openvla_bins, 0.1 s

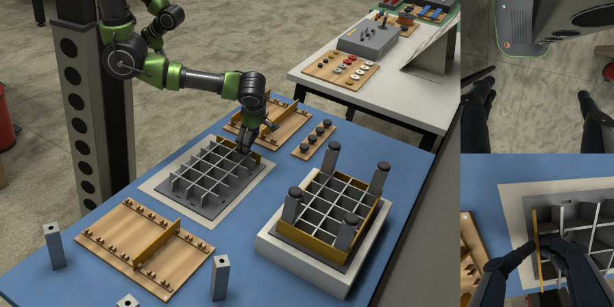R 49 -16 1334, -21 82 53, -52 37 -77, 2, tips 0 -10 145, 12 9 146, -12 9 147. L -309 -331 1643, -19 76 62, -89 -40 22, 126, tips 0 75 145, 12 -74 147, -12 -74 147. Base. Camera 822, 9 -80 -60

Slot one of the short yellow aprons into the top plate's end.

129 124 124 128 128 128 23 128 125 128 128 130 128 128 130 128 128 128 128 128 128 128 255 128 128 128 128 128 128 128 128 128 128 128 128
